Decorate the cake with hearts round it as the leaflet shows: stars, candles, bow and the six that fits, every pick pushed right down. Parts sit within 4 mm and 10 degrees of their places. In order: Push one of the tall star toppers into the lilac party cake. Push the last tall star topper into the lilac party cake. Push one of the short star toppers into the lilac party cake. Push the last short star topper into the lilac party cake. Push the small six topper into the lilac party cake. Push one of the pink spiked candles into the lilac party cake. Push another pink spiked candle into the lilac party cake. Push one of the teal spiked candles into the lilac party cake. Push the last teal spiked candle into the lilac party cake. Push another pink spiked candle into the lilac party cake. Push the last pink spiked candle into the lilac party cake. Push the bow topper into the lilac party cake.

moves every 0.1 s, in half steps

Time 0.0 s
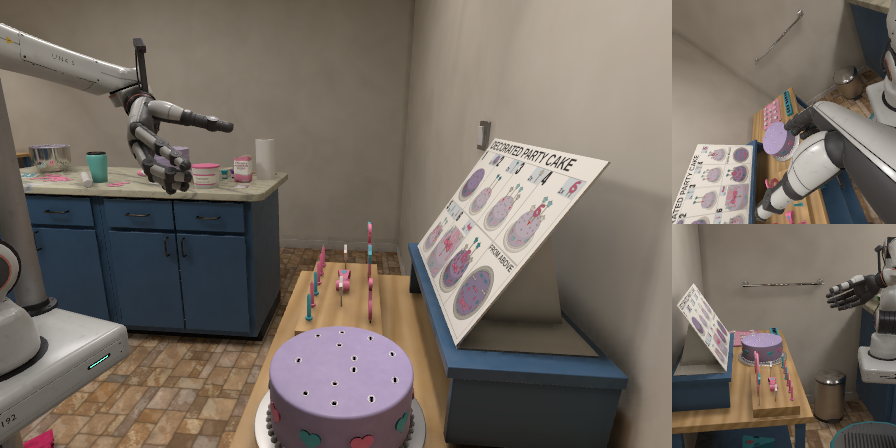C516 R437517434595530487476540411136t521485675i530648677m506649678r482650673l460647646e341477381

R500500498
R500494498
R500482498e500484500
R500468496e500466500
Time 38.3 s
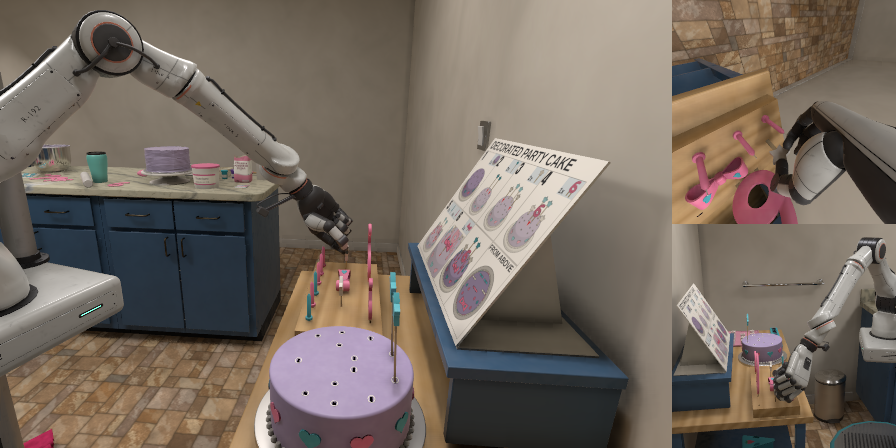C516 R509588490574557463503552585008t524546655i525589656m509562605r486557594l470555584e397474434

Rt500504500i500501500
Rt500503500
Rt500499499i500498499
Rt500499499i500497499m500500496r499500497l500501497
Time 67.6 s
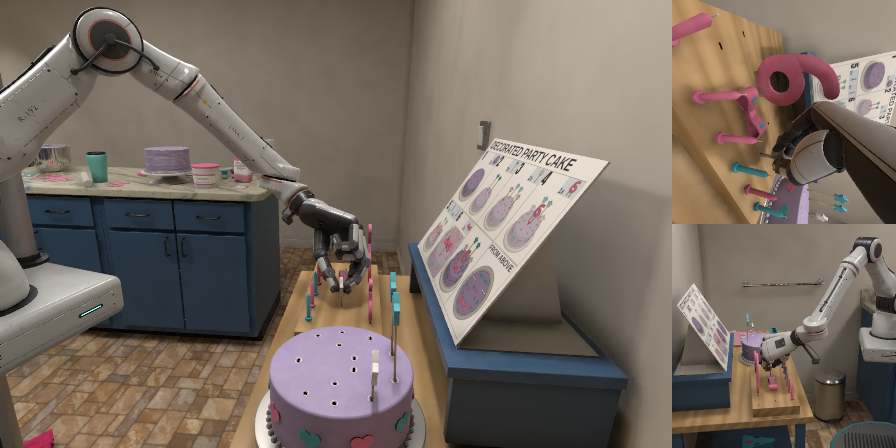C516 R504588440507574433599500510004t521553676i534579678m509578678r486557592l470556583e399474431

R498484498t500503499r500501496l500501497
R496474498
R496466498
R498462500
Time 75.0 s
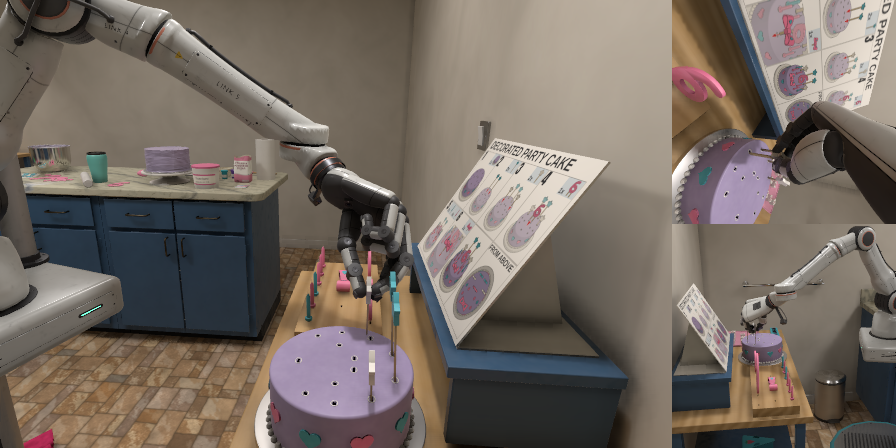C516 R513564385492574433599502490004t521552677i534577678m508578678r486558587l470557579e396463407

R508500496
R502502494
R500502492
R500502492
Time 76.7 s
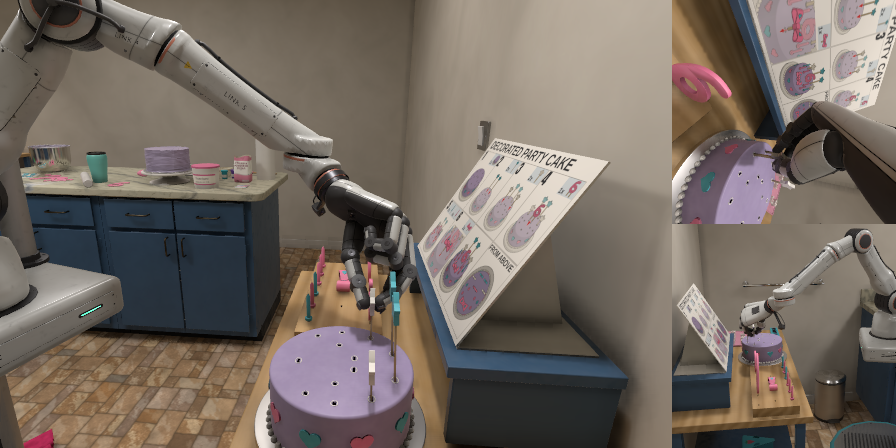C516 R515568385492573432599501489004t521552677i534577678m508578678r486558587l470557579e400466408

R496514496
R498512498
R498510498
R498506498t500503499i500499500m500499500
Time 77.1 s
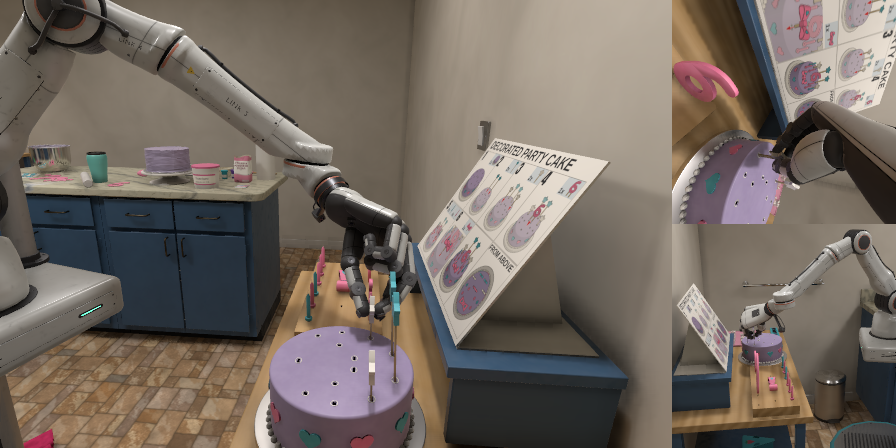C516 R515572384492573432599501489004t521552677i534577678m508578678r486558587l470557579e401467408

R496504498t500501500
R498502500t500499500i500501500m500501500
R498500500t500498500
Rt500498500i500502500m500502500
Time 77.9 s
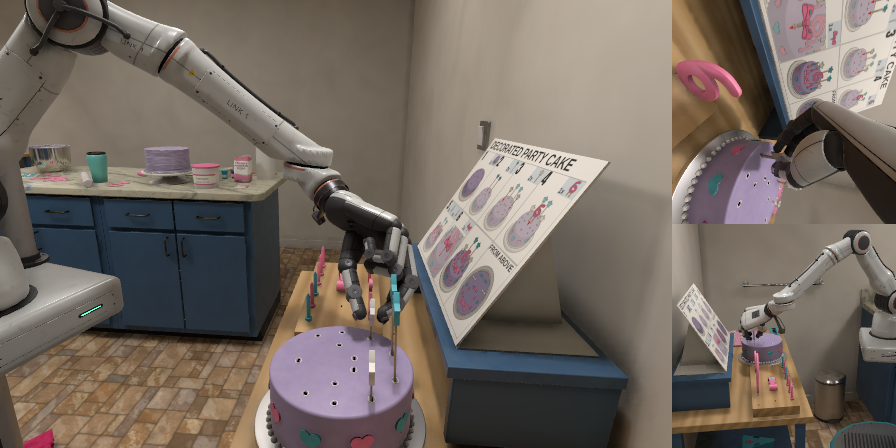C516 R515573384492573432599501489017t521546677i534585678m509585678r486558589l470557580e401467408

Rt501500499r500500503l500500502
R496494500r500500503l500500502
Rt500501500l500500502
R496492500r500499502l501500502
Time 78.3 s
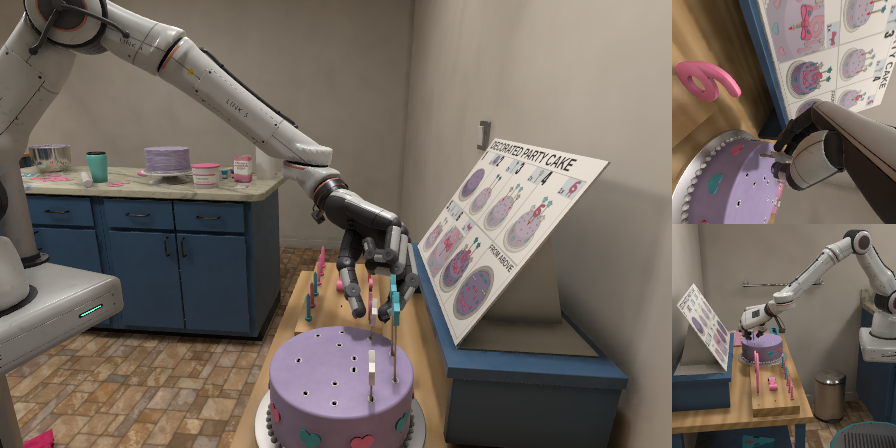C516 R514572385492573432599500489018t521547677i534586678m509585678r486558593l469556583e401467408

R496488500l501499502
R494480504
R490464508
R488450512t500498500i500502500m500502500
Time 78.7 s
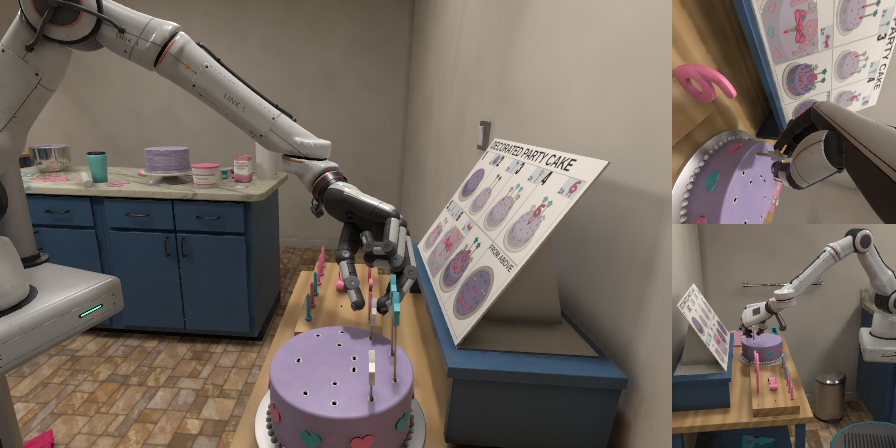C516 R513568386492573432599500489017t522547677i534586678m509585678r486557594l470555585e399465408

R490450516
R493462520502502500500
R497470536504500500500
R499474556506500500500
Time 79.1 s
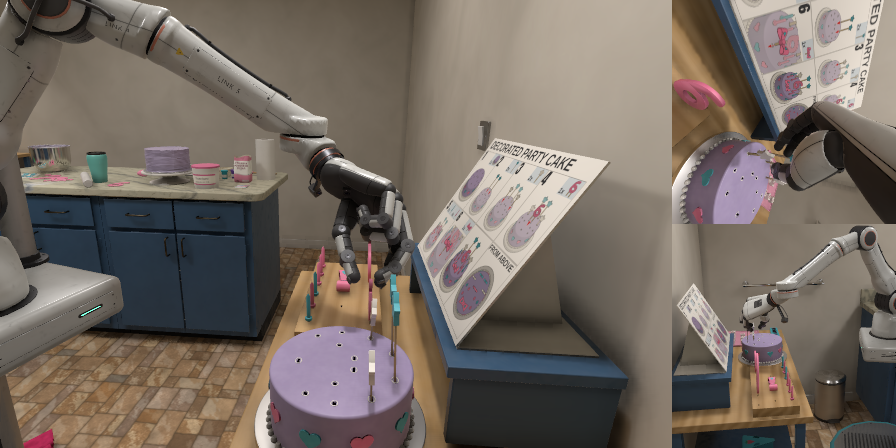C516 R512559391493574433599500489021t521545677i534588678m509587678r486557594l470555585e395463409

R504482578508498500500
R506498592508498500500
R509516598508498500500
R512528592510498498500
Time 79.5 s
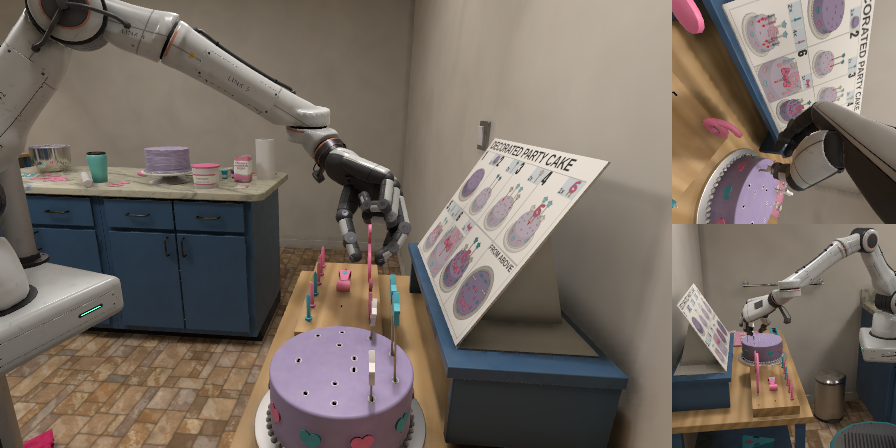C516 R515559411494578437600501491021t521545677i534588678m509587678r486557594l470555585e397466415

R512538582510498498500
R510538568508498500500
R507536550508498500500
R505530532506498498500
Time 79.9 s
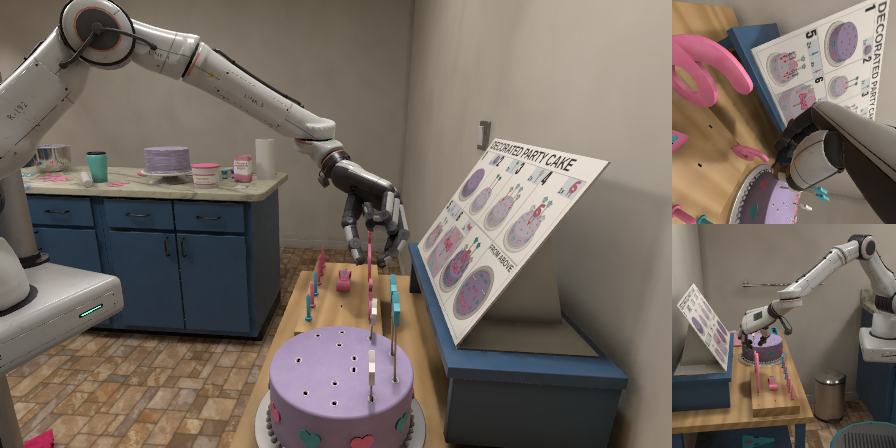C516 R518568427494581442600501492021t521545677i534588678m509587678r486557594l470555585e402472422

R500522516504498498500
R500516508
R498510502
R498506498
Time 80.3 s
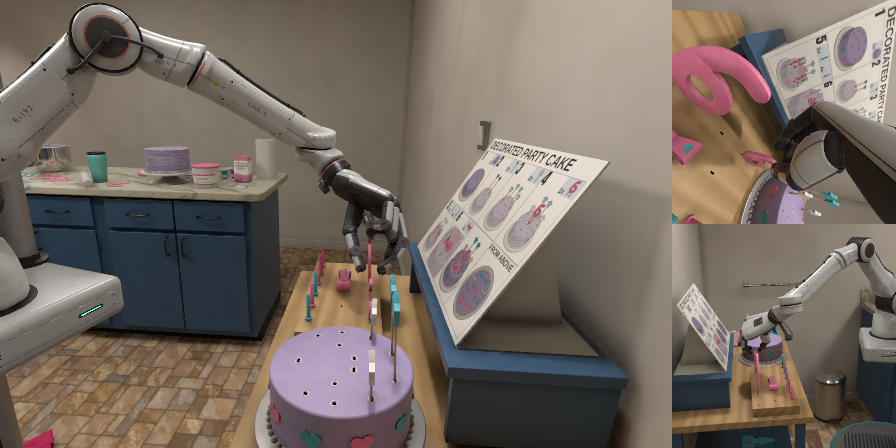C516 R518572430495582443600500493021t521545677i534588678m509587678r486557594l470555585e404474424

hold
hold
R498498498
hold
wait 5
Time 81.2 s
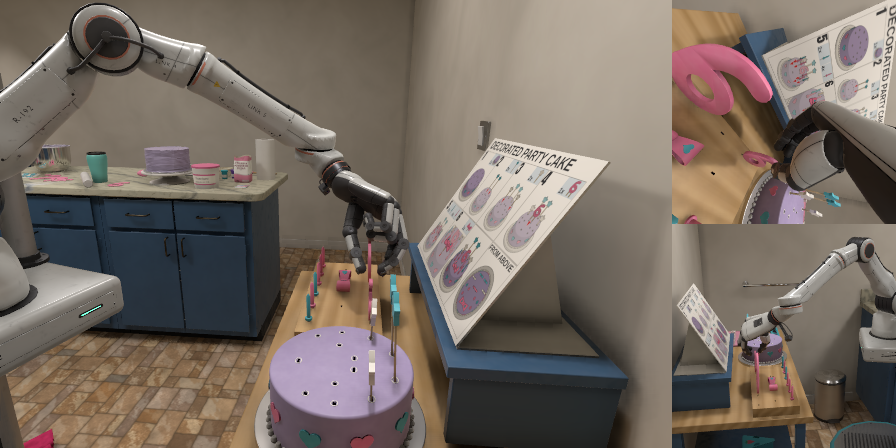C516 R518573430496582443600500493021t521545677i534588678m509587678r486557594l470555585e404474423

R496508494
R496518488502500498500
R498524486
R496522486t500503500i500496500m500497500
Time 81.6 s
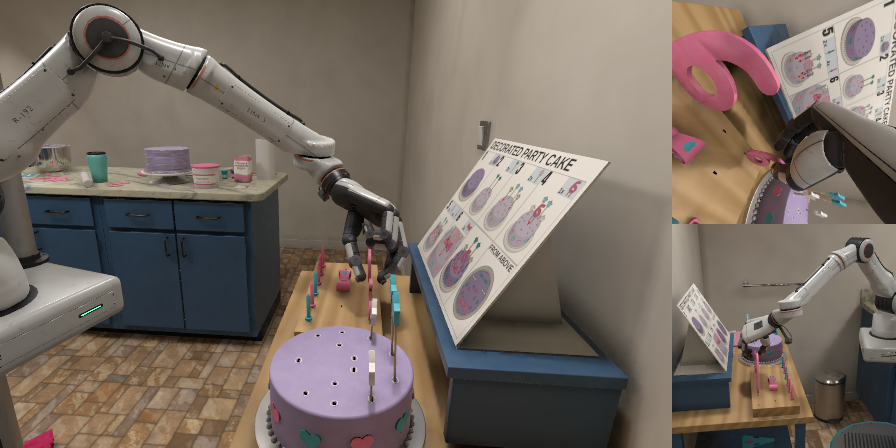C516 R518577428496583444600500493021t521545677i534587678m509587678r486557594l470555585e404474423

R496516488t500506500i500494500m500495500
R496508492i500494500m500495500
Rt500505500i500493500m500495500
R498500498t500504500i500493500m500495500
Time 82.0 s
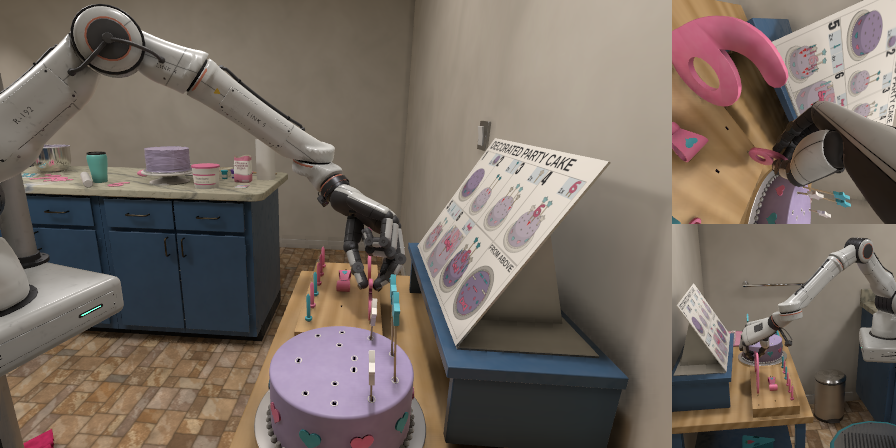C516 R518579426496583444600500493007t522552677i534579679m509581678r486557594l470555585e405475423

Rt500504500i500493499m500495500
Rt500500499i499498499m500495500
Rt500502499i499497499m500499499
Rt500506498i499496499r499501498l500501498
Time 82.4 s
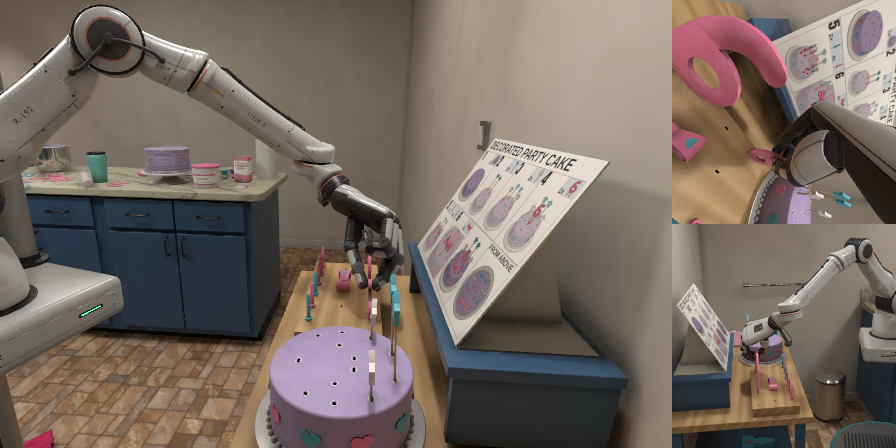C516 R518579426496583444600500493004t521551677i534577679m509577678r486557594l470555585e405475423

R498496500r499501496l500501497
R498488500t500505499l500500496
R496478498m500499500r500501496l501500497
R496468498
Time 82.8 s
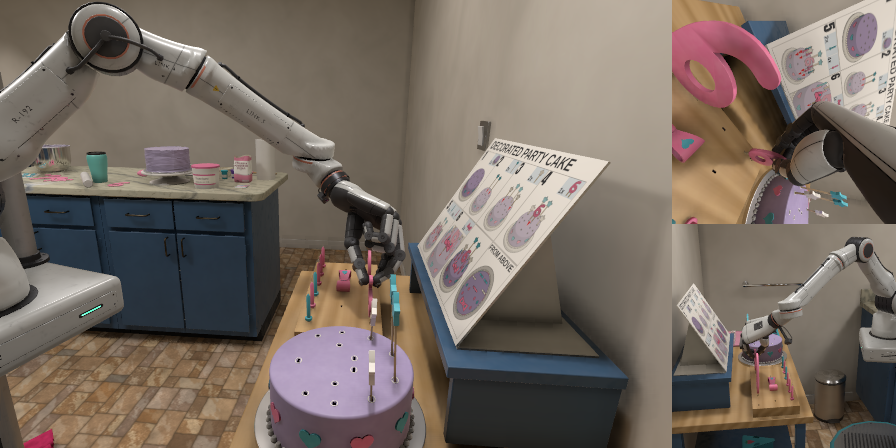C516 R518577426496583444600499493004t521552677i534577679m509578678r486558589l470556580e404474422

R496464498
R498462498
R496460496
R490458484
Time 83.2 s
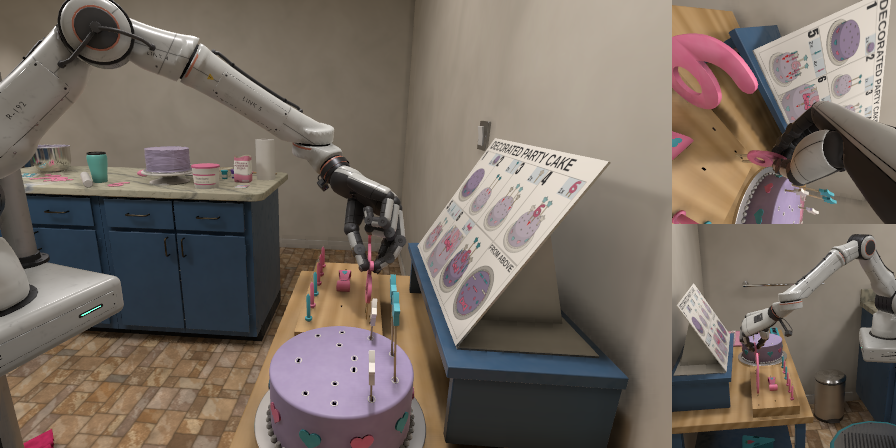C516 R518569426496583444600499493004t521552677i534576679m509578678r486558588l470556580e402471421

R483454468
R475448449
R468442431
R466446419
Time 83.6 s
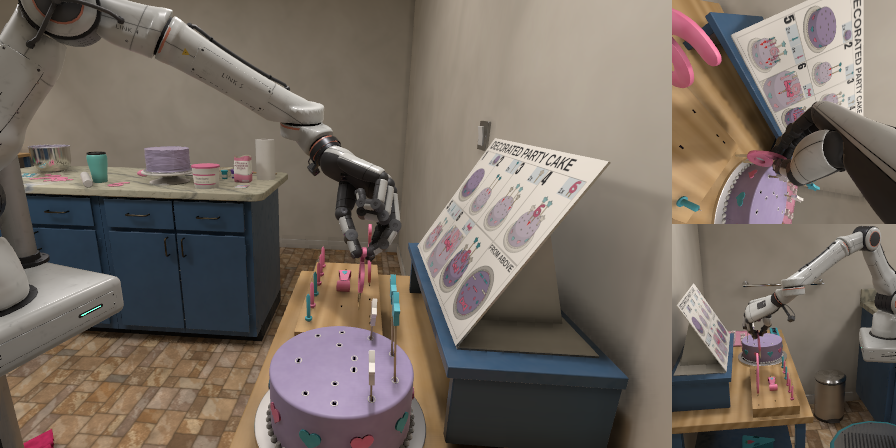C516 R512558414497583444600499493004t521552677i534576679m509579678r486558588l470556580e394463414

R466450411498502502500
R470456407
R475464405
R483474398
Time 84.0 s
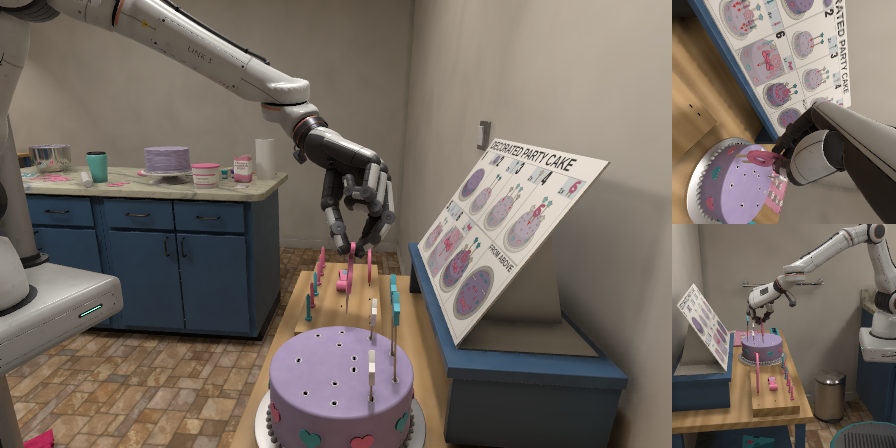C516 R506549393496582443600500493004t521552677i534576679m509579678r486558588l470556580e384456405

R489482396
R495492404
R500502412
R502510430
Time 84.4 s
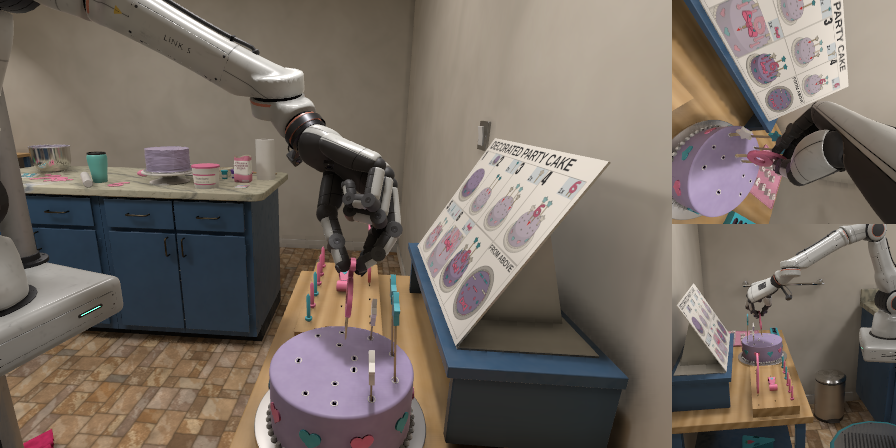C516 R506549373496582443600500492004t521552677i534576679m509579678r486558588l470556580e380454399

R501512448
R499514468t502505499m500497499r500500499l500500499
R499514480
R500512490
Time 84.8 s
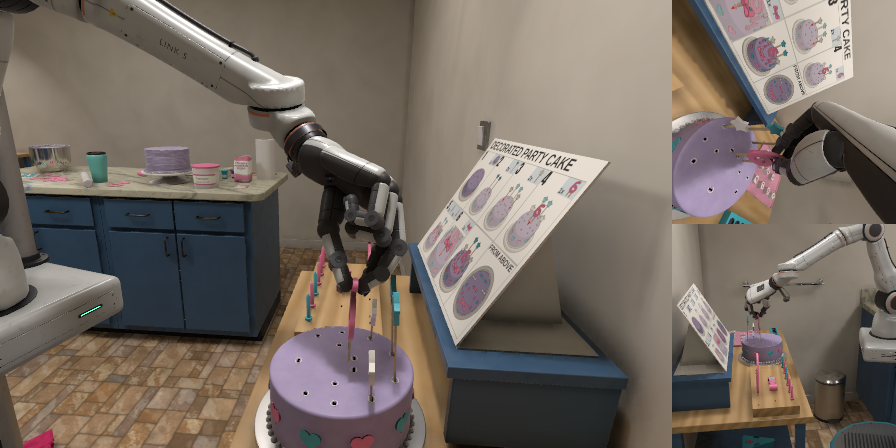C516 R507552366495582443600500492003t521552677i534576679m509578678r486558588l470556579e382455397

R498506496
hold
hold
hold
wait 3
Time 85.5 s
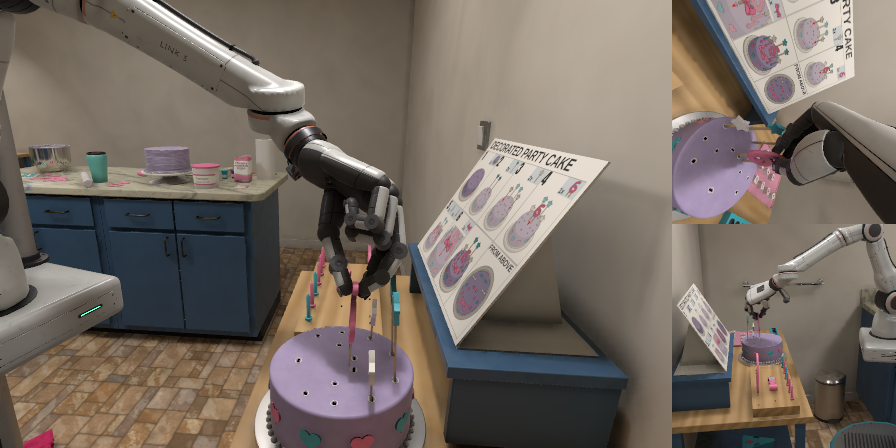C516 R507553366496582443600500492003t521552677i534576679m509578678r486558587l470556579e382455397

R498500504500502498500
R498502510500504494500
R498504512498504494500
R498506512498504494500
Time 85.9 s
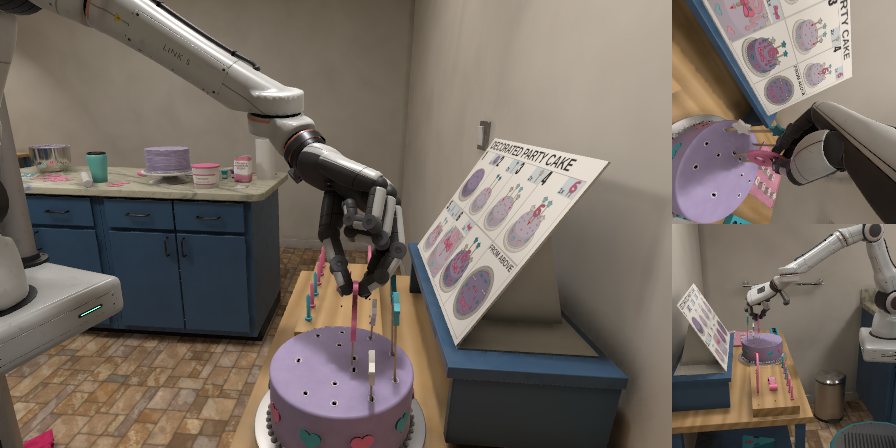C516 R507554368497582442599496490003t521552677i534576679m509578678r486558587l470556579e383455398

R498508506
R498506496
R498504492
R498502494
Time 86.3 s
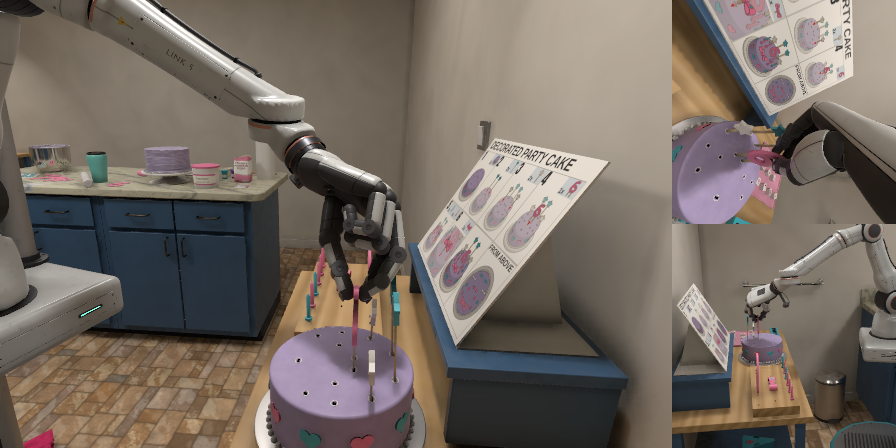C516 R507556368497582442599495489003t521552677i534576679m509578678r486558587l470556579e384456398

R498502494
R498502496
R498504498
R498504500
